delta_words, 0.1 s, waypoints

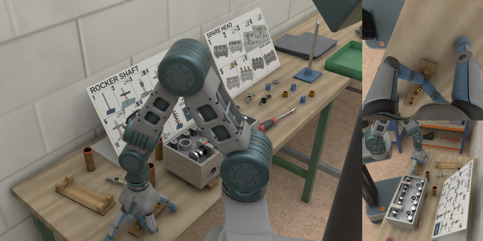R -125 901 772, -1 100 0, -57 0 82, 2, tips 0 -10 127, 107 0 151, 0 10 128, -110 0 149. Base. Camera 908, -1 57 82, 100 1 0

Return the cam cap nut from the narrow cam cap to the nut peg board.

R left 1 down 2 near 1 tipaway 0 close 2t500501498i502500499m500498498r501500501 B500500500
